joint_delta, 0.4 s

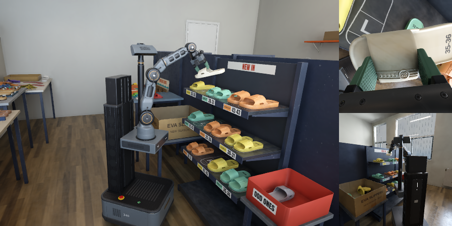R joints -33 3 58 0 83 130, 426 241 1247, 49 33 -81, 87 -19 45, 70. Torso joints 327. Base. Camera 727 -1447 1375, -30 91 -27, 95 32 3

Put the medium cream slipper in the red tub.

R500500500499499500491 B470503386
